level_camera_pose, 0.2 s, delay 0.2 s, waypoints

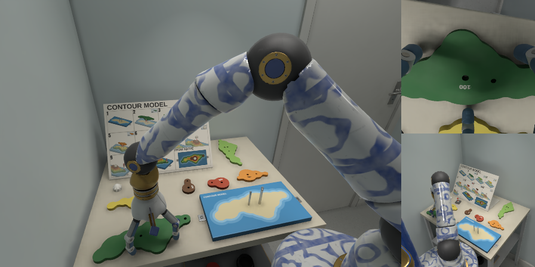R -132 507 374, 0 100 0, -99 0 15, 116, tips 0 -66 147, 57 33 147, -57 33 147. Base. Camera 529, 0 46 89, 100 -1 0
R467627344500600500401500515116t500500500i500500500m500500500 B500500500

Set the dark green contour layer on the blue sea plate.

R467628344499600500401499515111t500506500i498499500m502499500
